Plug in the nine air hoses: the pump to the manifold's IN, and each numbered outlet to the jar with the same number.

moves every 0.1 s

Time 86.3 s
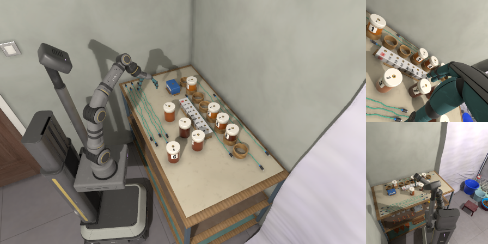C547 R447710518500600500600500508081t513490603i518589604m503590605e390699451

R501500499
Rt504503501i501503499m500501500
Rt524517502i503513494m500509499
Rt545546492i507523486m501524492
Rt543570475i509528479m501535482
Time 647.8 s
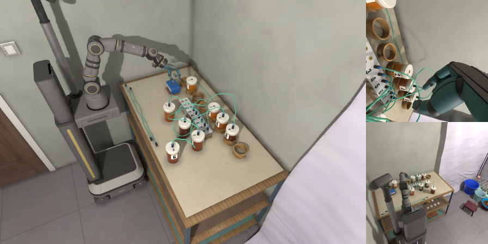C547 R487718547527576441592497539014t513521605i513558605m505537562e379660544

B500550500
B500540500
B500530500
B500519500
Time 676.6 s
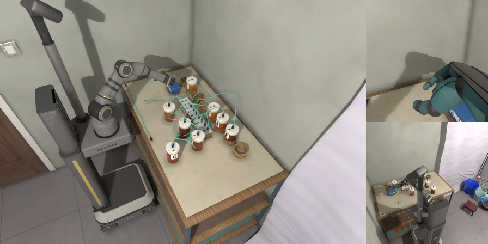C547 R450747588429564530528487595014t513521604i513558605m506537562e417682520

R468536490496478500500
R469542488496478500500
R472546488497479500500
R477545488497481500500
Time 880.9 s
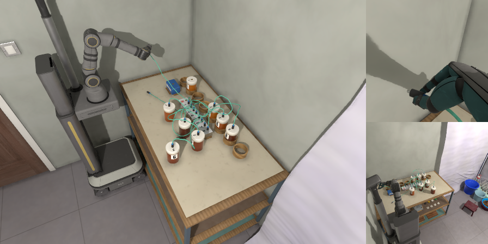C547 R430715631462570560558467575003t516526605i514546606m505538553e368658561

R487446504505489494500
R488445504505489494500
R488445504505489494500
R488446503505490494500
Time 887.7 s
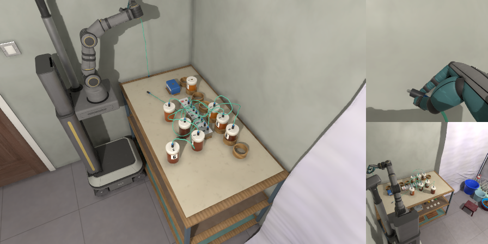C547 R411645636452566558513439579004t515526604i513547606m505538553e365657560

hold
hold
hold
hold
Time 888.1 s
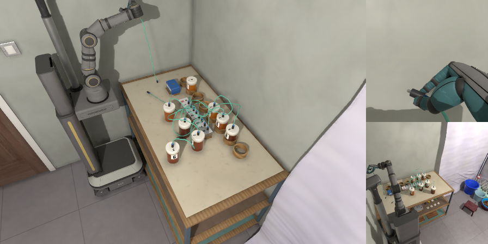C547 R411645636452566558513439579004t515526604i513547606m505538553e365657560

hold
hold
hold
hold
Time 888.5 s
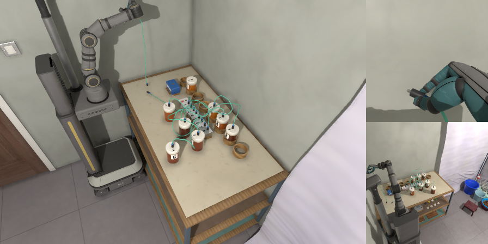C547 R411645636452566558513439578004t515526604i513547606m505538553e365657560

hold
hold
hold
hold
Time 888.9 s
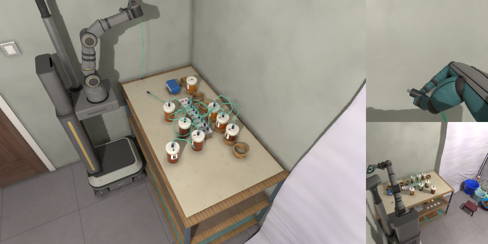C547 R411645636452566558513439578004t515526604i513547606m505538553e365657560

hold
hold
hold
hold
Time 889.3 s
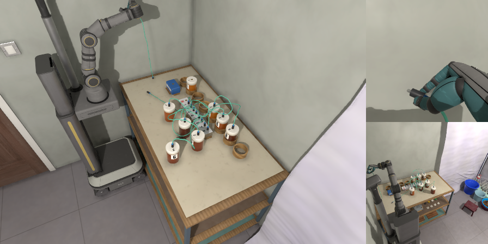C547 R411645636452566558513439579004t515526604i513547606m505538553e365657560

hold
hold
hold
hold
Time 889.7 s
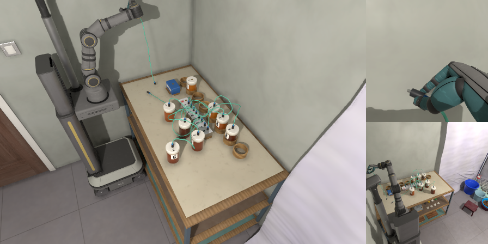C547 R411645636452566558513439579004t515526604i513547606m505538553e365657560

hold
hold
hold
hold
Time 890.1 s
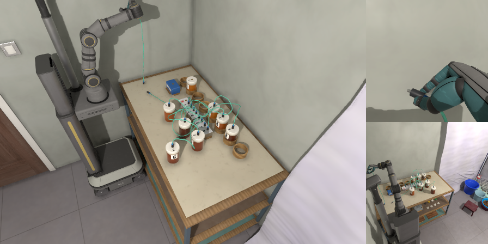C547 R411645636452566558513439579004t515526604i513547606m505538553e365657560

hold
hold
hold
hold
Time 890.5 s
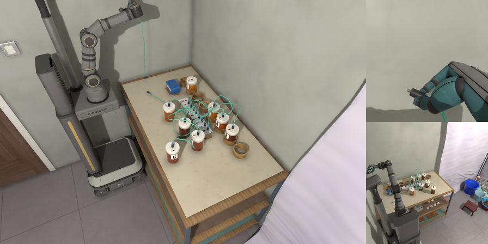C547 R411645636452566558513439579004t515526604i513547606m505538553e365657560

hold
hold
hold
R503502499t501514496i502488496
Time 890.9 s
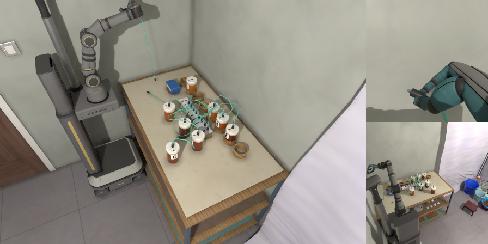C547 R411645636452566558513439579004t515526604i513547606m505538553e365657560

R504503500
R506505500
R506505500
R506505500
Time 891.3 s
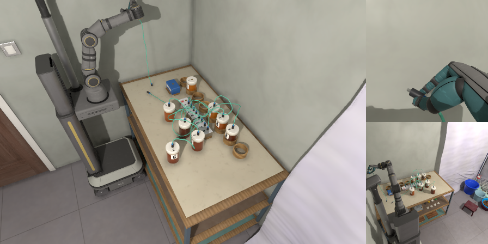C547 R412646636452566558513439579005t516525605i514545606m505538553e365657561

R506505500
R506504500
R506504500
R506504500
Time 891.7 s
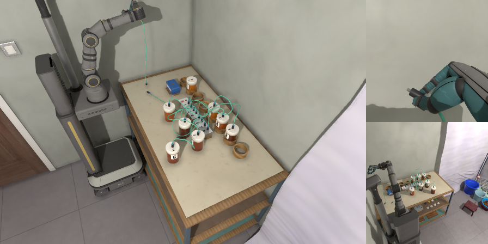C547 R414648636452566558513439578005t516525605i514545606m505538553e367658561

R505504500
R505504500
R504504500
R503504499
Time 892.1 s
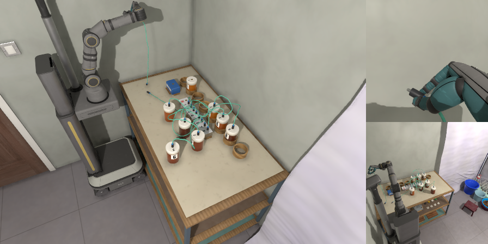C547 R415649636452566558512439578005t516525605i514545606m505538553e367658562

R501504499
hold
hold
hold
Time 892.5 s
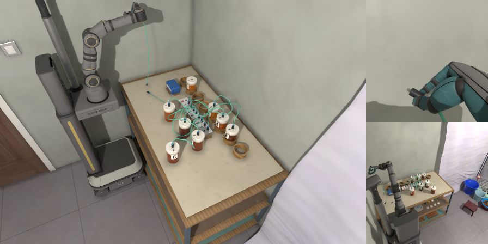C547 R415650636452566558513439578005t516525605i514545606m505538553e367658562

hold
hold
hold
hold
hold
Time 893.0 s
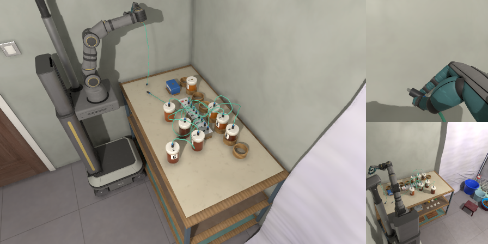C547 R415650636452566558513439579005t516525605i514545606m505538553e367658562

hold
hold
hold
hold
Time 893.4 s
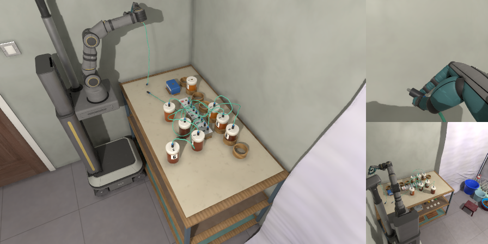C547 R415650636452566558513439579005t516525605i514545606m505538553e367658562

hold
hold
hold
hold
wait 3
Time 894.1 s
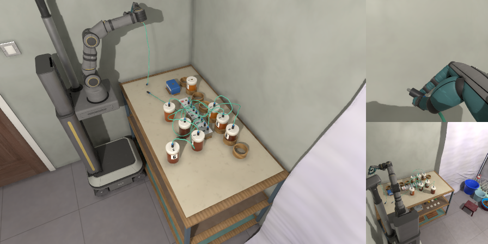C547 R415650636452566558513439579005t516525605i514545606m505538553e367658562

hold
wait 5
Rt499515496i502490497
hold
hold
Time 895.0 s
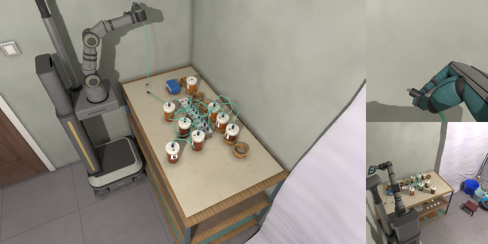C547 R415650636452566558513439579005t516525605i514546606m505538553e367658562

hold
hold
hold
hold
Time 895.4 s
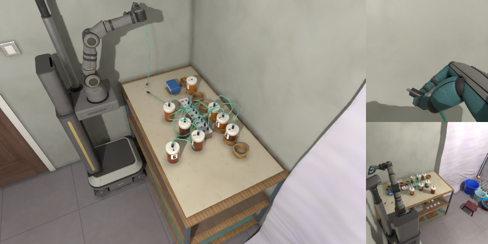C547 R415650636452566558513439579004t515525605i514546606m505538553e367658562

hold
hold
hold
hold
hold
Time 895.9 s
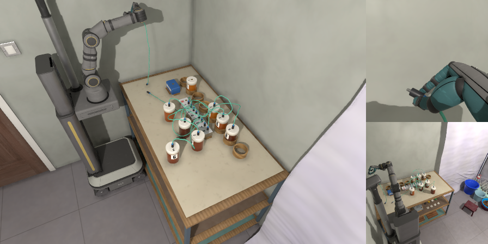C547 R415650636452566558513439579004t515525605i514546606m505538553e367658562

hold
hold
hold
hold
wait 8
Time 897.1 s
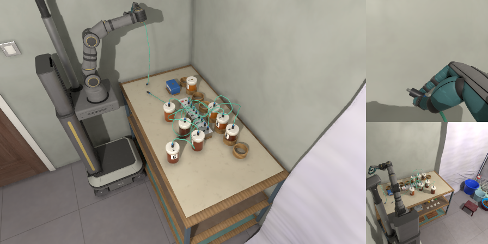C547 R415650636452566558513439579004t515525605i514546606m505538553e367658562

hold
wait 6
Rt501514495
hold
hold
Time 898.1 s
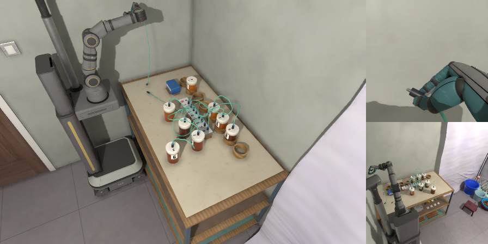C547 R415650636452566558513439579004t515526605i514546606m505538553e367658562

hold
hold
hold
hold
hold
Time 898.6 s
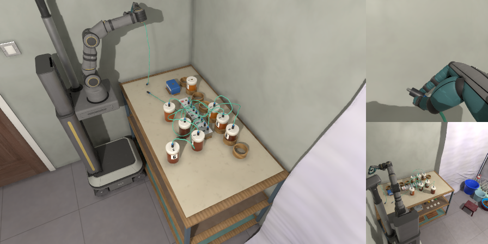C547 R415650636452566558513439579004t516526605i514547606m505538553e367658562

hold
hold
hold
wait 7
R506500496499501498500
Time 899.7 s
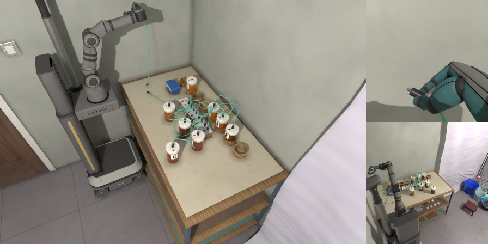C547 R415650636452566558513439579004t516526604i514547606m505538553e367658562

R512502491499502497500
R523504483498503494500
R532506477497504491500
R541507470496504488500
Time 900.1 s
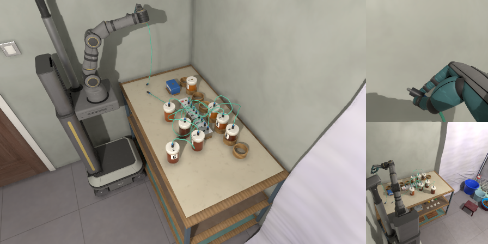C547 R424652630460571558511441580004t516526604i514547606m505538553e370659562

R547508466496505486500
R550509463496505485500
R550509463497506485500
R550510463497506484500t501515495i501487495
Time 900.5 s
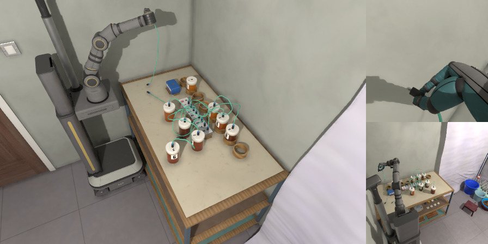C547 R441655618477579557505443582004t516526604i514547606m505538553e380663562

R549512463497506484500
R547519466495508484500t501514496i502488496
R543526471494510484500t500515495i502485495
R535535478493512485500t500513496i502487496
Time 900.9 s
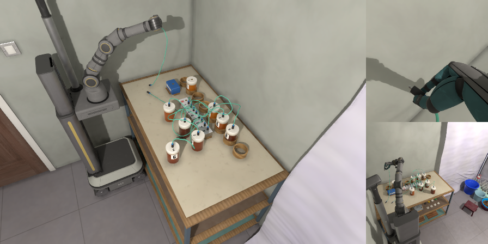C547 R458662607498585553503447585003t517527604i513548607m505538553e389668560

R528541483492514485500t500514496i503484495
R523545487490515486500t499516495i503482494
R521546489489515486500t500519493i504480492
R521547490489515486500t500522491i503479491
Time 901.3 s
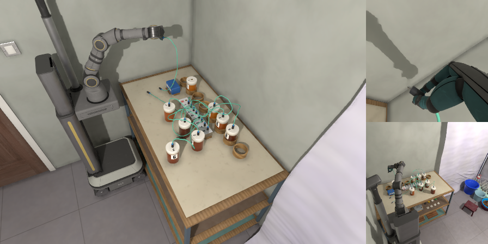C547 R467678602521588543509455589003t517526605i513546606m505538553e382663560

R521548490489514486500t500524490i504477490
R521549490489514486500t500524490
R522549490488514487500t500523491i505475489
R522549490488514487500
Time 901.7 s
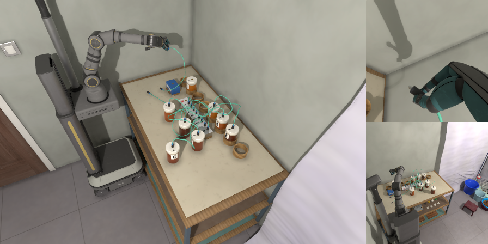C547 R475695598541587526518464592003t517527604i513547606m505538553e376661561

R523549490487513487500
R523550491487513487500
R523551491487512487500
R523552492487512486500
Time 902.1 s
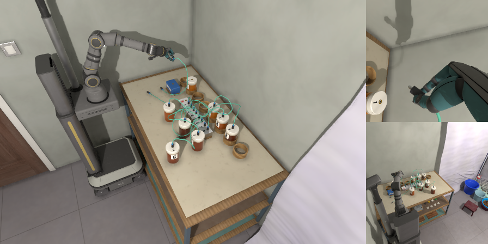C547 R484713594557582506527475593003t517527604i513547606m505538553e376661562

R524552491487512486500
R525552491486512486500
R525554489485511487500e522514515
R524556487485510489500e526519521
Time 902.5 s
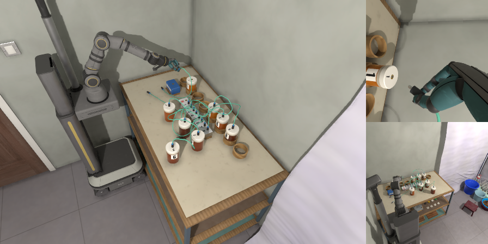C547 R492731590569571484536485592003t517527604i513547606m505538553e382664565

R523558484486508491500t499523491e528524528
R521557479488506493500e529528528
R519556476489504494500e530532525
R517554474490502496500e530534519
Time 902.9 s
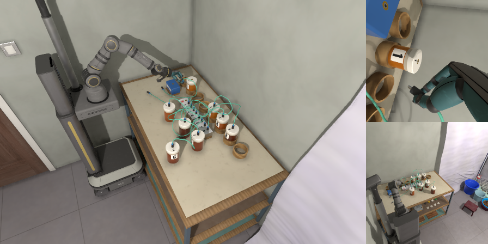C547 R499751582572562470541496591003t517527604i513547606m505538553e392673574

R516552474491501497500e529535514
R513546475493500498500e525533510
R511538479494500499500
R508528485496500499500t498523491
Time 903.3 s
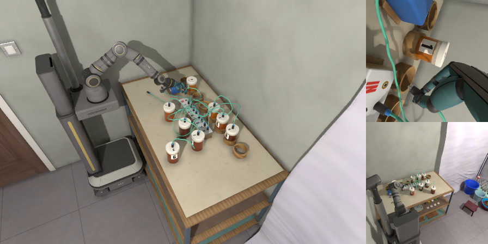C547 R504766574573558464542504591003t517527604i513547606m505538553e401684578

R505519490497500499500t496517494i503481493
R503511494t496511496i502487495
Rt497512496
hold
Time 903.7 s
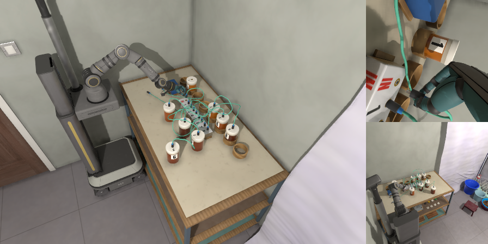C547 R505770572574556463542505591005t513524605i514545606m505538553e404689579

R500499500t502516495i502489496
hold
hold
hold
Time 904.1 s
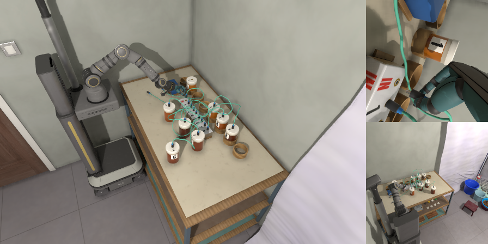C547 R505770572574556463542505591005t513524605i514545606m505538553e404689579

hold
hold
hold
hold
hold
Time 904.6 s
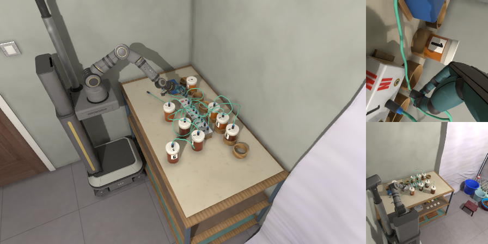C547 R505770572574556463542505591005t513524605i514545606m505538553e404689579

R500502501501500498500
R499505502503500496500
R499508502505500494500
R498509502505500493500t503516495i502490497
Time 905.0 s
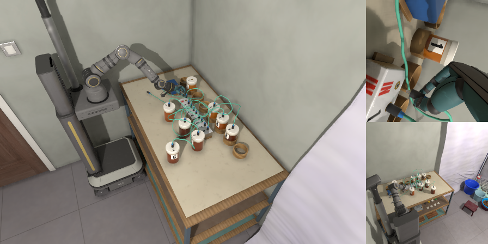C547 R505772573576554465542499591005t513524605i514545606m505538553e404690580

R499510501504500494500
R499511500502500496500
R500510500
R500508500
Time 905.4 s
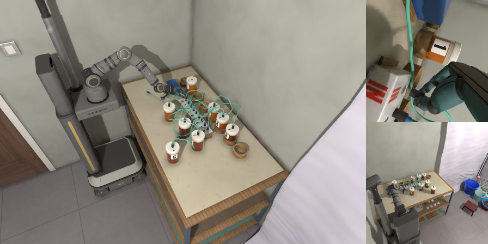C547 R504775573579552466542495591005t514525605i514546606m505538553e405694581

R500505500
R500504500
R500504499
R500504500t503516495i501488496
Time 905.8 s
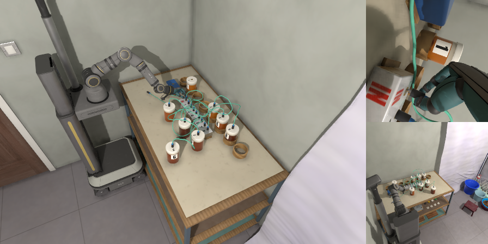C547 R505776573579551467542495591004t513525604i514546606m505538553e406695581

Rt504518494i502486495
Rt505520493i502483494
Rt505522492i503481493
R500503499t505523491i501478490
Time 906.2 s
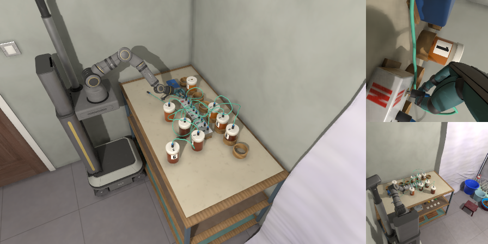C547 R504777573579551466542495591002t513527604i516546606m505538553e406695581

Rt506524490i501475488
Rt508523490i504478490
R500501500i504480491
hold
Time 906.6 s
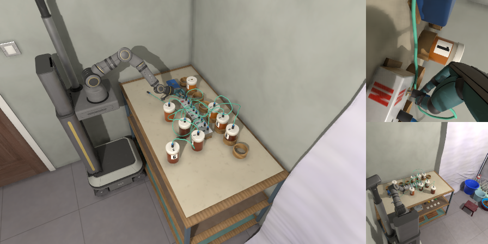C547 R504777573579551466542495591001t513528604i514545606m505538553e406695581

hold
hold
hold
hold
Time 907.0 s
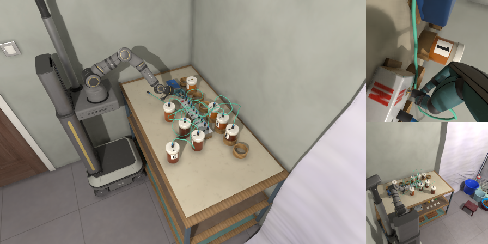C547 R504777573579551466542495591002t513528604i513546606m505538553e406695581

R501501500500500504500t508520492i504481492
R501500500500500509500t507518494i503483494
R501500499500500512500t506516495i503484494
R501500499500500513500t506514496i503485495
